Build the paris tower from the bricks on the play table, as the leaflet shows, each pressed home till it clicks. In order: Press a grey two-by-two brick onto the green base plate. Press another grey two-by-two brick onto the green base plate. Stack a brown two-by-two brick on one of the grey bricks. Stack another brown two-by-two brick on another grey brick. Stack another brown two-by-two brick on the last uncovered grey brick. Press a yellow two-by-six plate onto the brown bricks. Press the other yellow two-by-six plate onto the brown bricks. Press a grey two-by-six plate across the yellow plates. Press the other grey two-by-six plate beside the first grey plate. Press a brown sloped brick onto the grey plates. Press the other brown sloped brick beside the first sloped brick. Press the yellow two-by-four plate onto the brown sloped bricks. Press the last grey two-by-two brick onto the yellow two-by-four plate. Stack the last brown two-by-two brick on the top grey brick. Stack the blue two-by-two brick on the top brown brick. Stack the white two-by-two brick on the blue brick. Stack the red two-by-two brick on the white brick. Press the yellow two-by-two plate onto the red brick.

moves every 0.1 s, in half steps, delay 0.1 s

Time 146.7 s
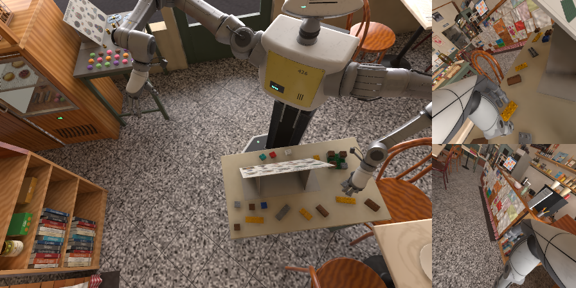C562 R409677392500600500443500418104t509490633i525612635m506613635r489613631e435626499 L637794331500600500554500584039t514477634i526422635m506422635r489457571e704683384

L500494443500538500500
L470496457500538500500
L447496472500538500500
L435496487500536500500
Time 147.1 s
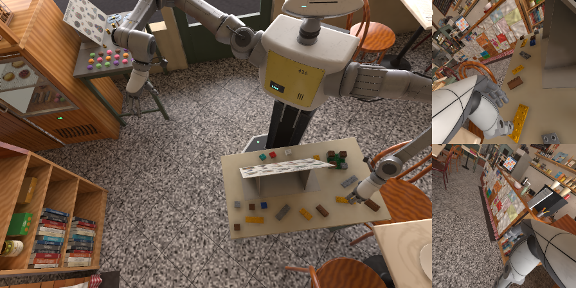C562 R409677392500600500443500418104t509490633i525612635m506613635r489613631e435626499 L634793321500600500575500566039t514477634i526422635m506422635r489457571e703682369

L432496493500536500500
L433496498500538500500
L433496498501538502500
L432498499501538502500
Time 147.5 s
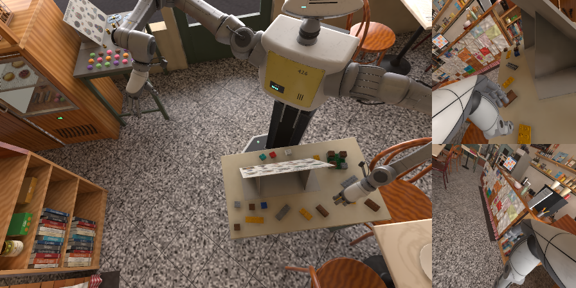C562 R409677392500600500443500418104t509490633i525612635m506613635r489613631e435626499 L620793319501600500591500542039t514477634i526422635m506422635r489457571e698682350

L432498499501538502500
L432496496501538502500
L432496496501538502500
L432496499501536502500
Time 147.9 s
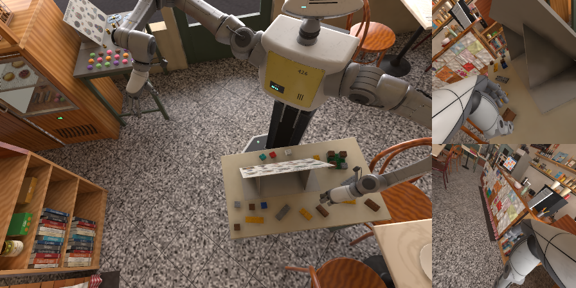C562 R409677392500600500443500418104t509490633i525612635m506613635r489613631e435626499 L605793318500600499599500515039t514477634i526422635m506422635r489457571e688682332

L432496499500536500500e440504420
L432496499502538499500e439510428
L433498498502538499500e438516437
L432498499503538500500e438520444
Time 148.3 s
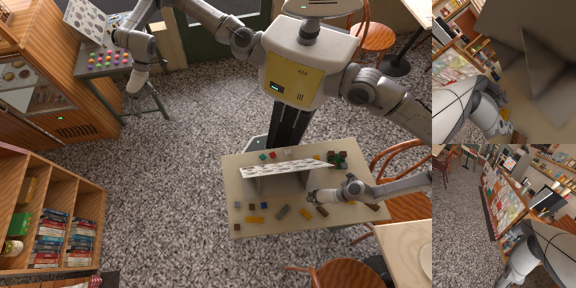C562 R409677392500600500443500418104t509490633i525612635m506613635r489613631e435626499 L591792317500600499599500487039t514477634i526422635m506422635r489457571e675684316

L430496497503538500500
L430496497501538502500
L432496499500538500500
L432496499500538500500
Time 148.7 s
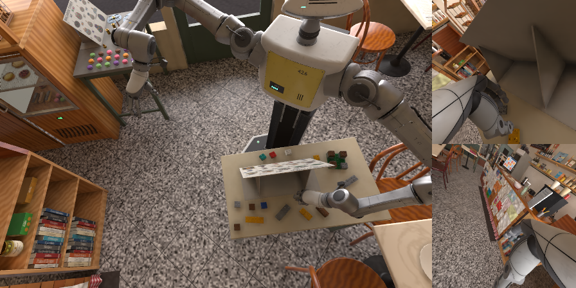C562 R409677392500600500443500418104t509490633i525612635m506613635r489613631e435626499 L576792317500600500591500459039t514477634i526422635m506422635r489457571e662689307

L433496498502536499500
L433498498500536500500
L433498498500538500500
L433496498500538500500
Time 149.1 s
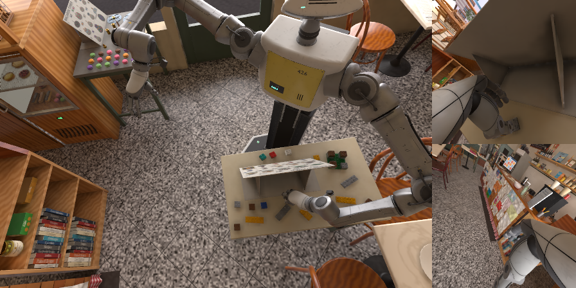C562 R409677392500600500443500418104t509490633i525612635m506613635r489613631e435626499 L561792316500600500576500435039t514477634i526422635m506422635r489457571e646695300

L433496498500536500500
L433498498500536500500
L433498498500538500500
L433496498500538500500
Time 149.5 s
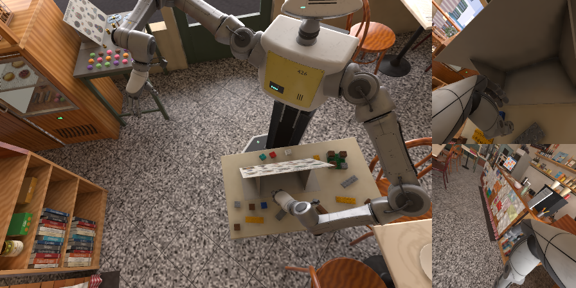C562 R408677392500600500443500418104t509490633i525612635m506613635r489613631e436626499 L546792315500600500555500417039t514477634i526422635m506422635r489457571e628699295

L435496497499536498500
L435498497499536498500
L433500498500538500500
L433502498498538501500
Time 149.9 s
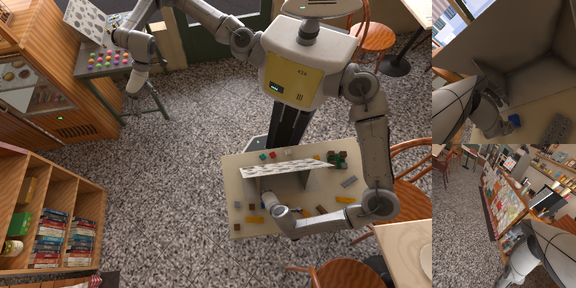C562 R408677392500600500443500418104t509490633i525612635m506613635r489613631e436626499 L531792314500600501530500404039t514477634i526422635m506422635r489457571e607702294

L438506497498536501500
L445512496499532498500
L453518498499528498500
L470528500498518501500
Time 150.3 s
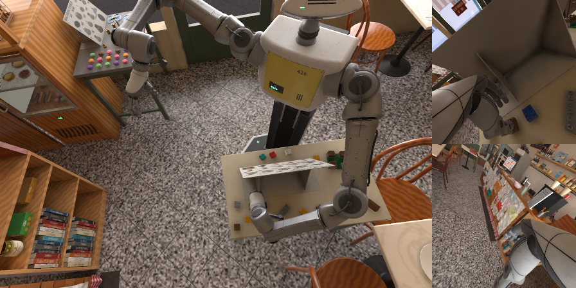C562 R408678392500600500443500418104t509490633i525612635m506613635r489613631e436626499 L518794314500600501504501400039t514477634i526422635m506422635r489457571e586705298

L486532501498510501500
L496526501
L500516500
L503508500
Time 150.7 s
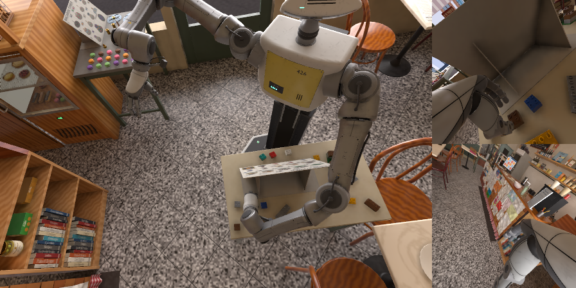C562 R408677392500600500443500418104t509490633i525612635m506613635r489613631e436626499 L514800314500600501497501400039t514477634i526422635m506422635r489457571e581709301

hold
hold
hold
hold
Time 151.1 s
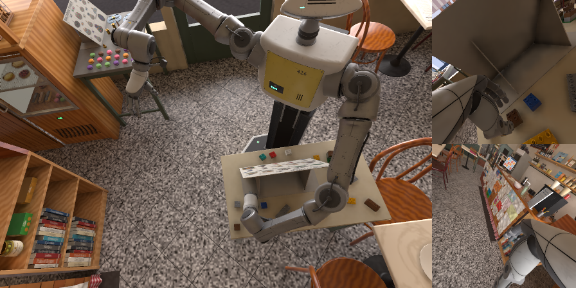C562 R408677392500600500443500418104t509490633i525612635m506613635r489613631e436626499 L514801314500600500497500400039t514477634i526422635m506422635r489457571e581709301

L503496500
hold
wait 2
L501510502
L500524503
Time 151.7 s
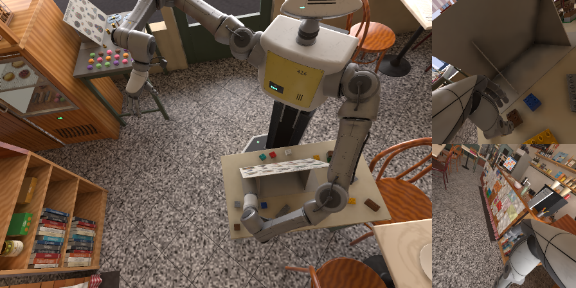C562 R408677392500600500443500418104t509490633i525612635m506613635r489613631e436626499 L514801314500600500497500400039t514477634i526422635m506422635r489457571e581709302

L500530503500498500500
L501528502
L502526503
L504522502498500501500t500498500i500501500m500501500
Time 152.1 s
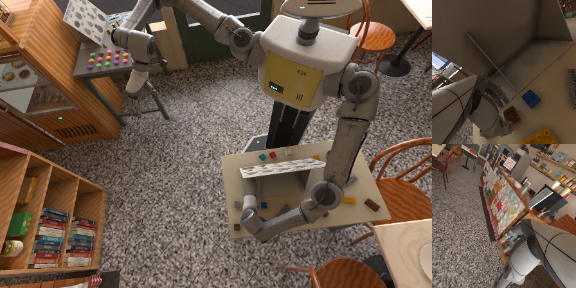C562 R408677392500600500443500418104t509490633i525612635m506613635r489613631e436626499 L514808314500600501498501400039t514477634i526422635m506422635r489457571e578713305

L503516500t501494500i500505500m500505500
L503510500
L503506500t501495500i500505500m500505500
Lt500499500i500505500m500505500
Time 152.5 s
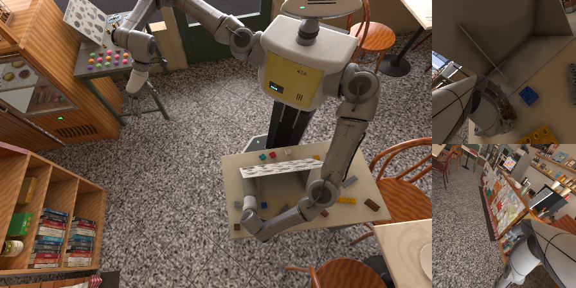C562 R408677392500600500443500418104t509490633i525612635m506613635r489613631e436626499 L514811314500600500498500400030t515472634i526426635m506426635r489457571e577715307

L503500500t500495498i499502499m500502499
Lt502481495i498508498m500508497r500499497
Lt503469489i498512496m500512495r500500497
Lt503467488i498515496m500515494r500500497
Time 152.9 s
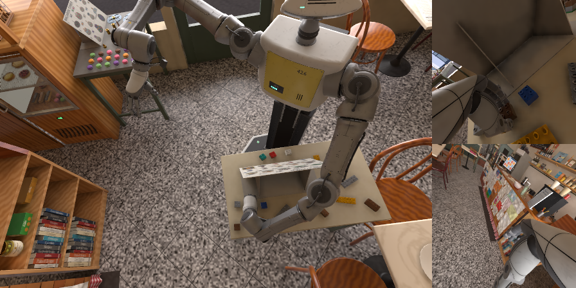C562 R408677392500600500443500418104t509490633i525612635m506613635r489613631e436626499 L514811314500600500498500400027t515471634i525427635m507427635r489456570e577715307

L503496500t503468488i498516495m499516494r500500497
L503480500t503469488i498517495r500500497
L506462501t503469488r500500497
L517448502t503468488r500499497
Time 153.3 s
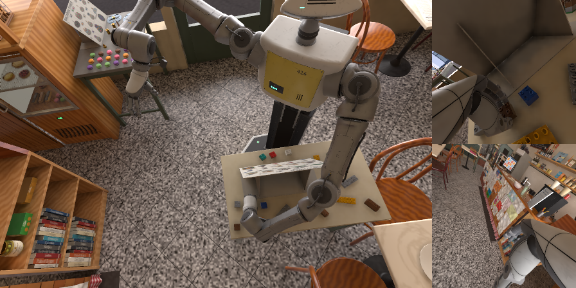C562 R408678392500600500443500418104t509490633i525612635m506613635r489613631e436626499 L514809314500600500498500400026t515469634i525428635m506428635r489456566e579712305

L534442502t503468488r500499497
L565452503t503468488r500499497
L592470506t503468488i498516495r500499497
L608486507t503468488
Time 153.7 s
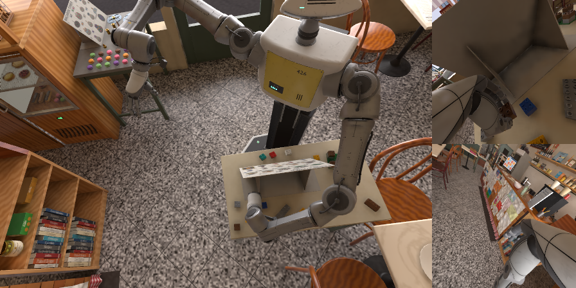C562 R408678392501600500443500418104t509490633i525612635m506613635r489613631e436626499 L524798314500600499498499400026t515470634i526428635m506428635r489455562e595705296

L610492507t503468488r500499498
L610496507502502499500t503468488r500499499
L610498507t502468488
L609498505t502468488
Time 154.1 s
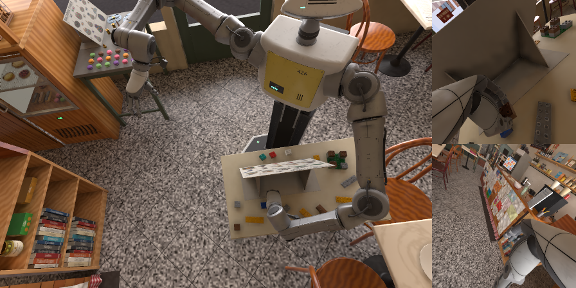C562 R409677392500600500443500418104t509490633i525612635m506613635r489613631e436626499 L547797316499600499497499400026t515469634i526428635m506428635r489454560e616701294

L609496505t502468488
L609496508t502468488
L609496508t502468488
L608498507502502499500t502468488
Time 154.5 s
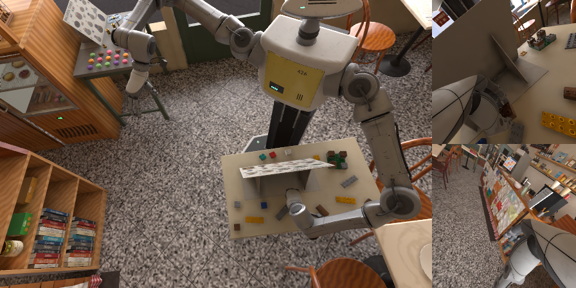C562 R409677392500600500443500418104t509490633i525612635m506613635r489613631e436626499 L570796317500600499497499400026t515470634i526428635m506428635r489454560e635695295

L606498505t502468488
L608496507t502468488
L608496507t502468488
L606496508t502468488
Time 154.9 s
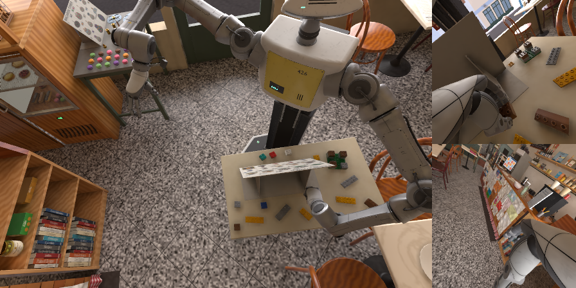C562 R409677392500600500443500418104t509490633i525612635m506613635r489613631e436626499 L593796318500600499496499400026t515470634i526428635m506428635r489454560e652688300

L608496507t502468488
L608496507500502500500t502468488
L605496506t502468488
L606496508t501468488
